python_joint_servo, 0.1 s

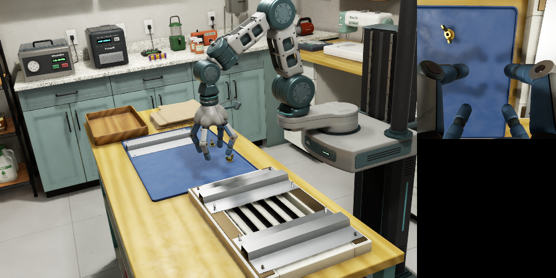R joints 12 -11 5 123 -1 52 -46, 527 -34 102, 0 1 -100, 70 71 1, 81, tips 0 -50 158, 50 0 157, 0 50 157, -50 0 158. Torso joints 581. Base. Camera 953 1156 650, -30 -88 -37, -93 36 -9
arm.servo_j([0.204, -0.193, 0.080, 2.154, -0.010, 0.906, -0.796])
arm.gripper.move(0.081)
arm.move_thumb(0.000, -0.050, 0.158)
arm.move_index(0.050, 0.000, 0.157)
arm.move_middle(0.000, 0.050, 0.157)
arm.move_ring(-0.050, 0.000, 0.158)
torso.move(0.581)
base.move(0.000, 0.000, 0.000)

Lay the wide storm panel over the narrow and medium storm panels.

arm.servo_j([0.304, -0.168, 0.123, 2.100, -0.004, 0.916, -0.926])
arm.move_middle(0.000, 0.051, 0.157)
